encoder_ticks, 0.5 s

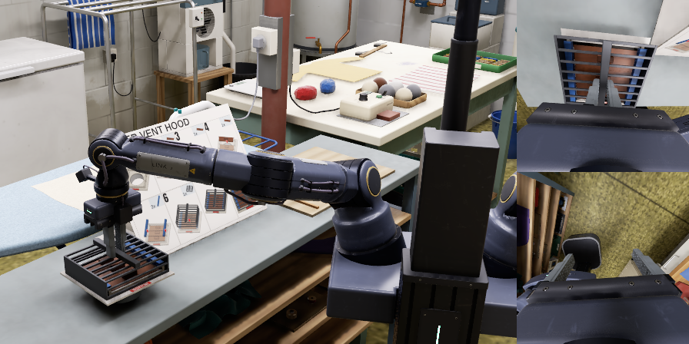R joints -2 10 -1 82 -20 88 2, 430 -304 1116, 0 0 -100, 0 -100 0, 110. L joints -22 -61 -75 56 -70 97 -38, -232 670 966, 1 0 -100, 83 -56 1, 13. Torso joints 485. Base. Camera -1488 173 1690, 91 15 -38, 17 -99 2
2023,2163,2032,2985,1822,3050,2066,110,1803,1354,1190,2689,1256,3149,1621,13,485,0,0,2048

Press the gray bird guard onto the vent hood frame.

2024,2163,2032,2985,1823,3049,2066,110,1803,1348,1187,2696,1253,3142,1623,32,485,0,0,2048
